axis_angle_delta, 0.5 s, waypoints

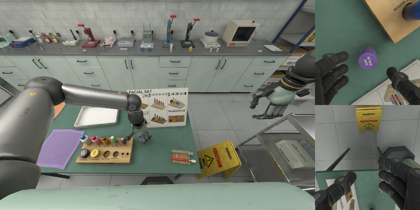R 410 -469 355, 1 0 -100, -100 -1 -1, 36, tips 0 -28 145, 23 26 146, 0 26 146, -23 26 146. L 419 93 91, 0 0 -100, 70 71 0, 63, tips 0 41 145, 23 -39 146, 0 -40 147, -23 -39 146. Base. Camera 132 -4 743, 64 -1 -77, -2 -100 0

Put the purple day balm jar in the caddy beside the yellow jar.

right position: 0.0 0.0 0.0; thumb: 0.0 0.0 0.0; index: 0.0 0.0 0.0; middle: 0.0 -0.1 0.0; ring: 0.0 -0.1 0.0
left position: 0.0 0.0 -4.2; gripper: 6.4; thumb: 0.0 0.0 0.0; index: 0.0 0.0 0.0; middle: 0.0 0.0 0.0; ring: 0.0 0.0 0.0
base: 0.0 0.0 0.0
